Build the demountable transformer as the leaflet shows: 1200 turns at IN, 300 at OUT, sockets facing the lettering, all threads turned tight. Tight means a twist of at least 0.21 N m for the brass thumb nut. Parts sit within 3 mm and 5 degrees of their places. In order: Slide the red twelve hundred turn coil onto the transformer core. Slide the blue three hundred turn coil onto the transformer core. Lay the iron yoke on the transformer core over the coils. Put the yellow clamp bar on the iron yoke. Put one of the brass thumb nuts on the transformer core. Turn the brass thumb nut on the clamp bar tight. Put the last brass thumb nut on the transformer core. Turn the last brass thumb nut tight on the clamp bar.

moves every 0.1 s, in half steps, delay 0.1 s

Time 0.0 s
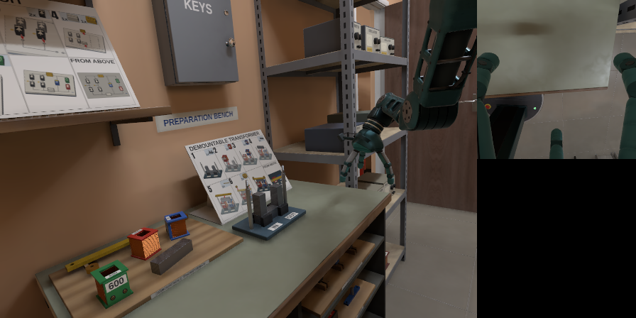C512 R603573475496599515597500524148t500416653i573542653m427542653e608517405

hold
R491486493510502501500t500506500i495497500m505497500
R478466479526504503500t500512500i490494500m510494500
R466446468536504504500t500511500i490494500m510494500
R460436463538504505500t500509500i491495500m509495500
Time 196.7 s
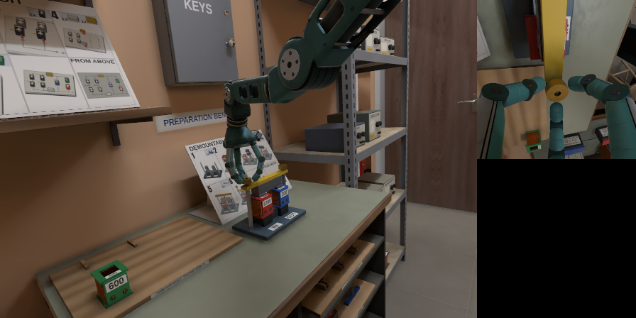C512 R500555437507597475528474407034t500476652i522513652m478513652e533488378

R502502500500518500500t500505500m504498500
R502500498500556498500t500505500i496498500m504498500
R502500498500596498500t500499500i501500500m504498500
R504500499500618500500t500504498i496498498m503498498
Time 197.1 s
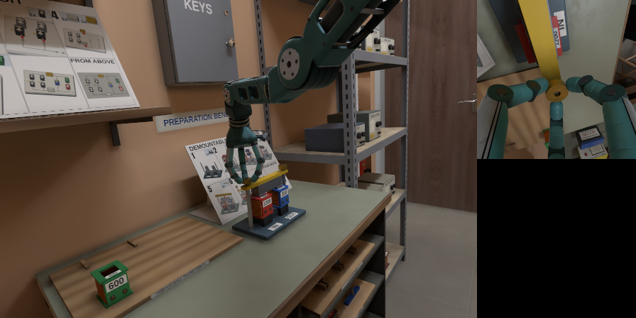C512 R500555437500597474500474403027t500479653i519511653m481511653e533488378

R504500497500624500500t500508496i491495496m507496496
R504500497500622500500t500512495i487493494m510494494
R503500494498622500500
R503498494498622500500i489493495m509495496
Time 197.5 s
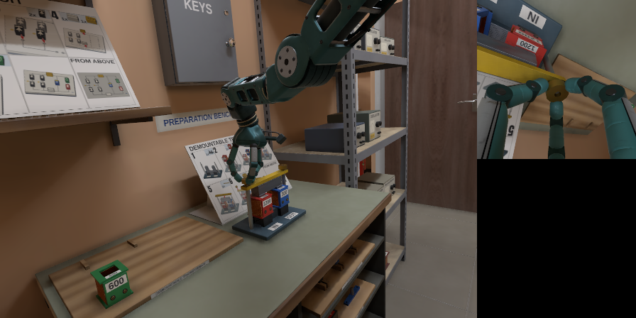C512 R500555437479596484425474439024t500480652i518511652m483510651e532487379

R501498494498622498500t500510496
R499498494498622498500
R497498494500622500500
R497498494500622500500
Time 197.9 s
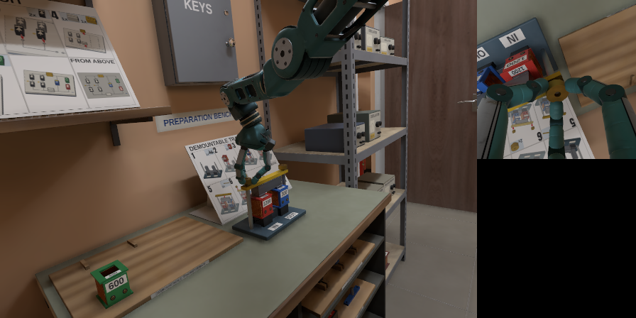C512 R501555437475597505405474520024t500480652i518510652m483510651e531483381

R495498495500622502500
R494498497500622502500i490493495
R494498497500622502500i490493495m509494496
R494498499500622502500i490492495m508494496
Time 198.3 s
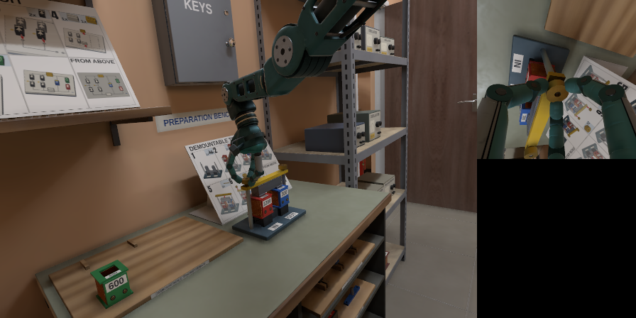C512 R501555436489597523456474586024t500480652i518510652m483510651e531482382

R494498501500624502500i490492495m509494496
R494498503500624502500i490492495m508494496
R494498503500622502500i490492495m508494496
R493498505500622500500i490492495m508494496
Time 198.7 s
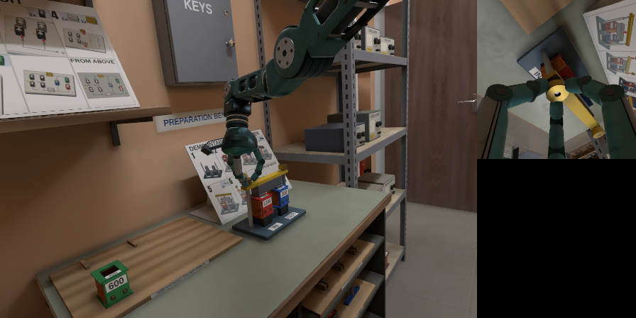C512 R500555436511597523539474588024t500480652i518510652m483510652e532483382

R495498505500622500500i490492495m508494496
R497498506502622500500i490492495m508494496
R499498506502622500500i491492494m508494495
R499498506502622500500i491491494m508493495
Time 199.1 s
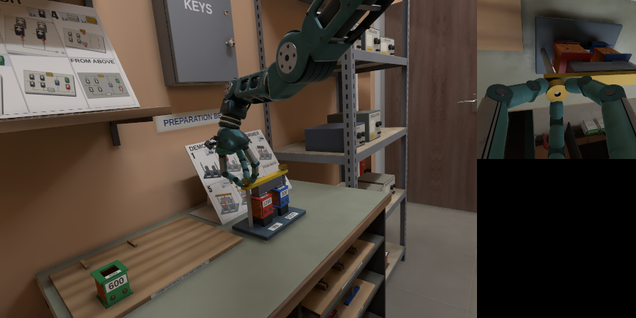C512 R500555436526596506593474525024t500480652i518510652m483510652e533485381

R501498506502622500500t500511495i491491494m508493495
R501498506502622500500t500510496i491491495m508494496
R503498504502614500500i491491495m508493496
R502498502502572500500i491491495m508493496
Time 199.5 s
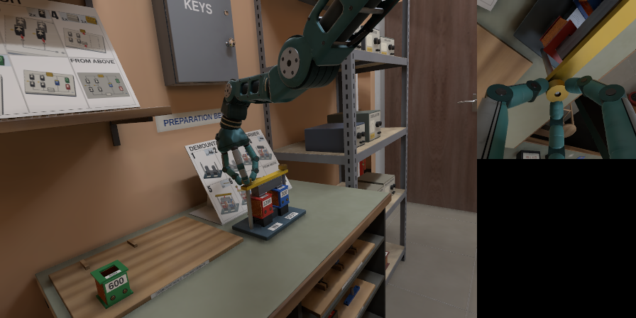C512 R500555437521596484579474444024t500480652i518510652m483510652e534487379

R502498502502528500500i491491495m508493496
Ri491491495m508493496
R500498500500500498500i491491495m508493496
Ri491491495m508493496
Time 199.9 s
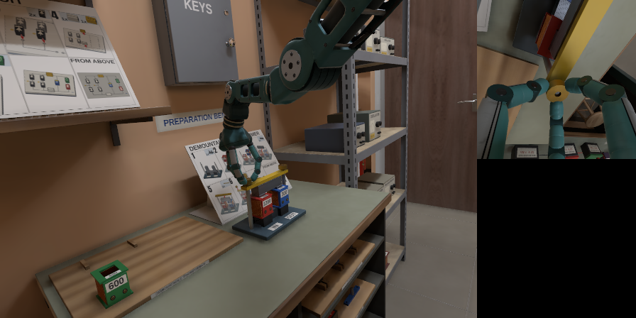C512 R500555437517597481564475428024t500480652i518511652m483510652e534489378

Ri491490495m508493496
Rt500508497i493493496m506495497
R502496500500496500500t500503499i498497499m502498499
R502494500500492500500t500499500i501500500m499500500
R502494500500490500500t500499500i501501500m499501500
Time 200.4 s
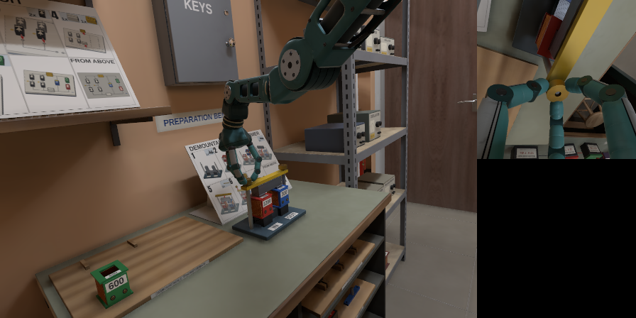C512 R500555437517597481565474428025t500480653i519511652m482510652e534488378

R500496500498480500500t500498500i502501500m499501500
R500500496498442500500t500498500i502501500m499501500
R501502494498402500500t500494500i505503500m496503500
R501502494500382500500t500494500m494503500
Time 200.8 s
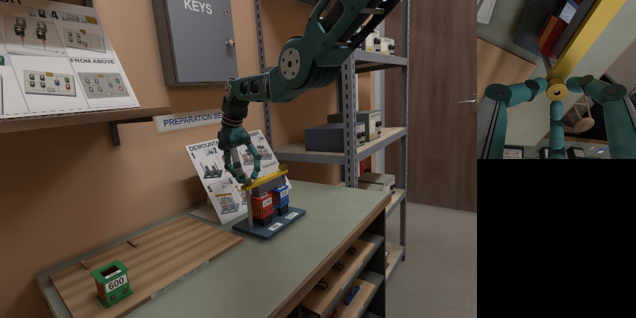C512 R500554437521597485578474443030t500477653i521512652m480512652e534488379

R499500496500378500500t500495500
R499500496500378500500i502501500
R500500496500378500500
R502500496498378502500
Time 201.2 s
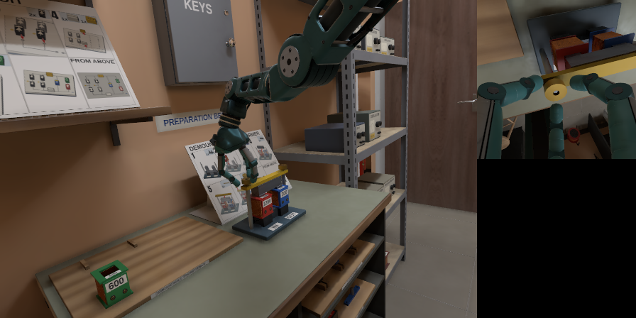C512 R500554437526596504596474513040t500471653i524514652m475514652e534486380

R502500496498376500500
R502498498500378500500
R502498498500378500500
R504500499498378500500
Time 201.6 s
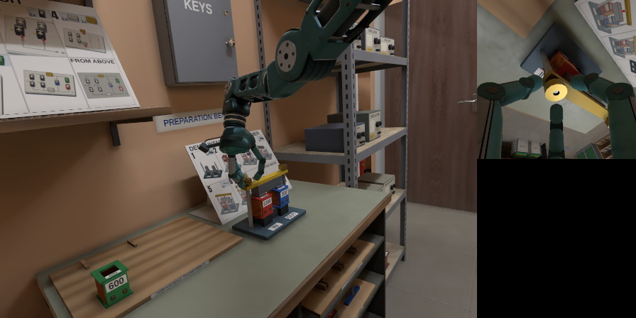C512 R500554437513596523550474583042t500471653i525515652m474515652e533484381

R504500500498378500500
R504500500500378500500
R502500500500378500500
R502500500500378498500
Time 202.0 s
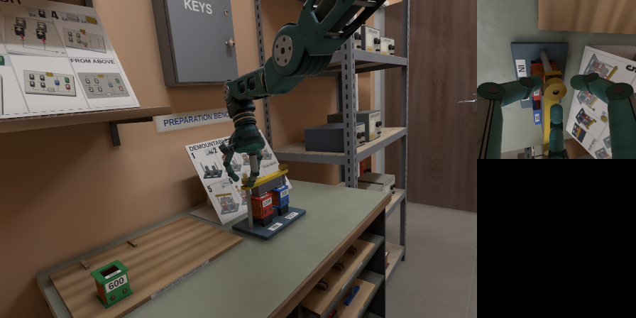C512 R500554437488596523458474587042t500471653i525515652m474515652e532482382

R500498504500378498500
R500500502500378500500
R500500502500376500500
R500500502502378500500
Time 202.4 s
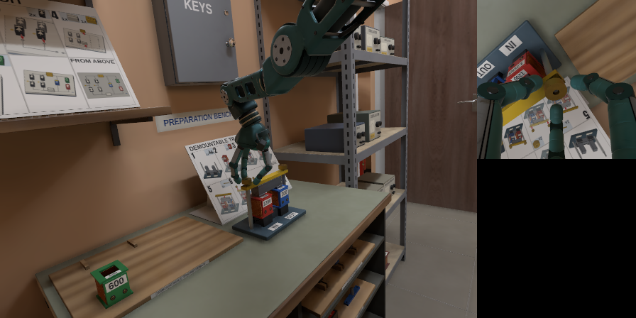C512 R500554437474596505406474522042t500471653i525515652m474515652e531482382

R498500504502378500500
R498500502502378500500
R498500504502378500500
R498500502500378500500
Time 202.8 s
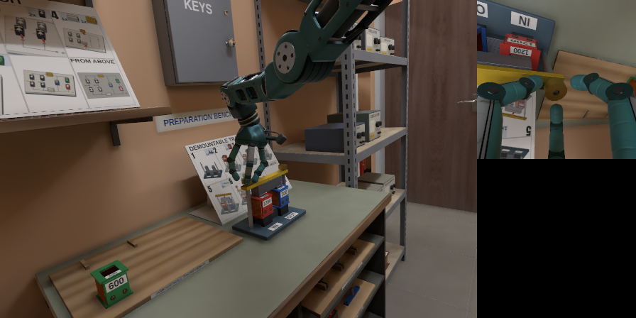C512 R500554437479596483424473440042t500471653i525515652m474515652e532485380

R496500501500378500500
R496500501502378500500
R496500500502386500500
R500500500502426500500
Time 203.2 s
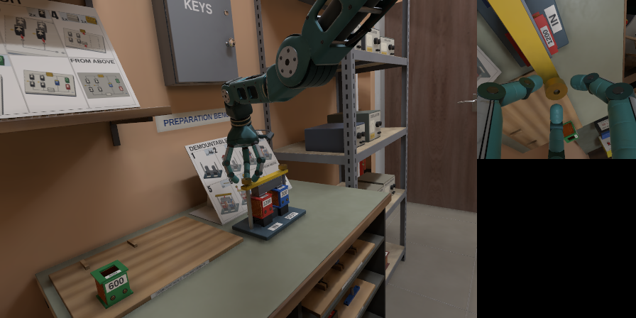C512 R500554437500596473498473404042t500471653i525515652m474515652e533487379

hold
R502502500500496502500
hold
R500500500
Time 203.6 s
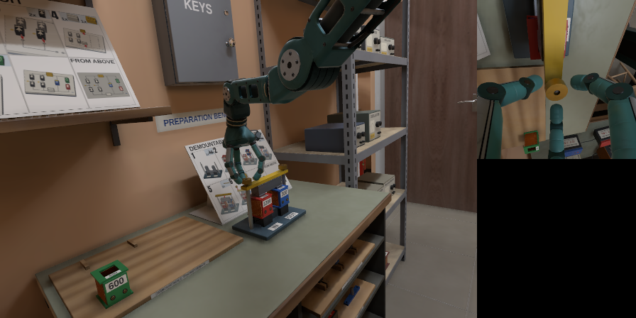C512 R500554437508597476530474408042t500471653i525515652m474515652e533488378

Rt500504500i498499500m502499500
R500500500500502500500t500506500i496498500m504497500
R500500498500504500500
R500500498500506500500t500506500i496498500m504497500
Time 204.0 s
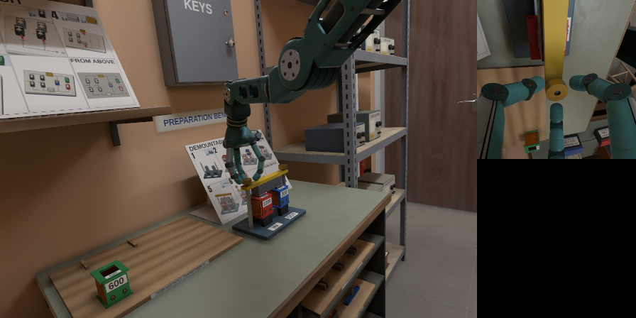C512 R500554437507597475529474408036t500475653i523513652m477514653e534488378

R500502500500506500500t500506500i496498500m504497500
R500502502500508500500t500501500i496498500m504497500
R502502500500518500500i496498500m504497500
R504500499498556498500i500500499m502499500
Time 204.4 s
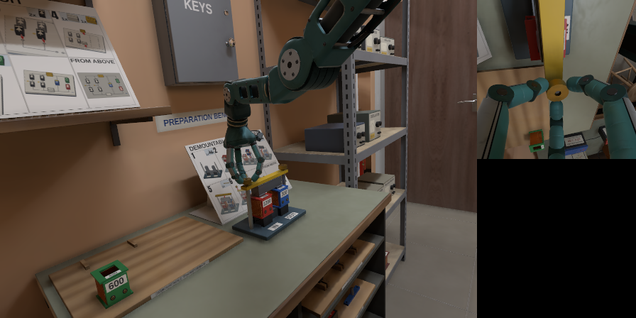C512 R500555437506597475524474406028t500479653i520512653m481511653e533488378

R504500499498596500500t500507498i496497498m505497498
R504500499500618500500t500511496i492495496m508495496
R506502499500622498500t500514495i488493495m511493494
R505500495500622498500i488493494
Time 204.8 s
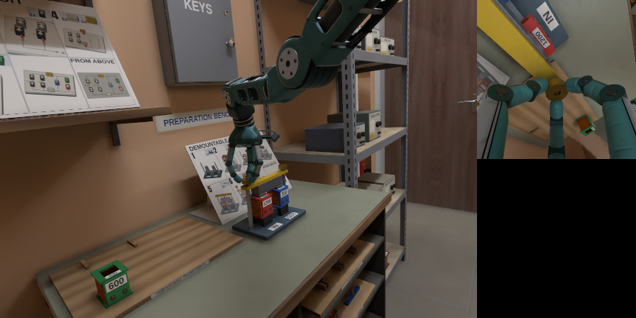C512 R500555437488596476459474413025t500479653i518511652m482510652e533487379

R503500494500622498500
R501500494498622500500
R501500494498622500500
R499500494500622500500
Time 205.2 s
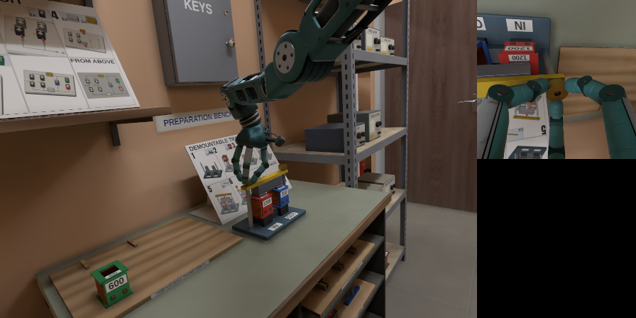C512 R501555437474596494406474477024t500480653i518510652m483510652e532485380

R497500494500622500500
R497498494498622500500
R495498495498622502500
R494500497500622502500
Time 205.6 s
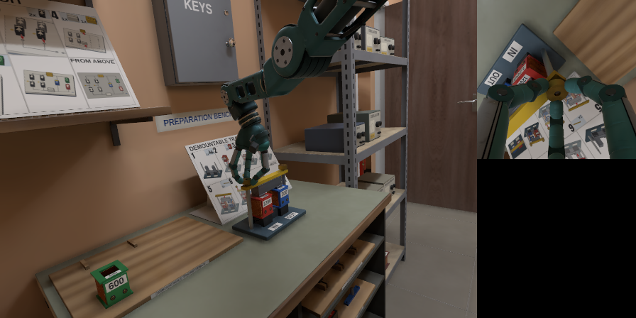C512 R501555437480597516423474558024t500480653i518510652m483510652e531482381

R494498497500622502500
R492498499500624502500i489492495
R494500501500624500500i489492495
R494498503500622500500i489492495
